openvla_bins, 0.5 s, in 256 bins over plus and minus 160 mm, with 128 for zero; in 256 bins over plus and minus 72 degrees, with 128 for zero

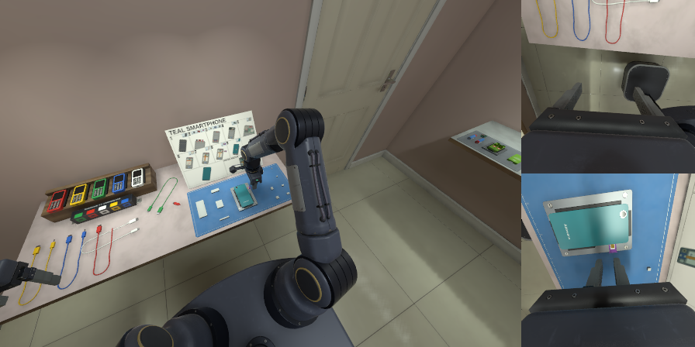R -36 56 864, 0 64 76, -38 -71 59, 20. L -570 286 425, 0 65 76, 91 -31 26, 96. Base. Head -24 50. Camera 736, 0 -64 -77

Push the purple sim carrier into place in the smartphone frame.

128 130 130 128 127 127 47 128 128 128 128 128 128 223 128 128 128 128 128
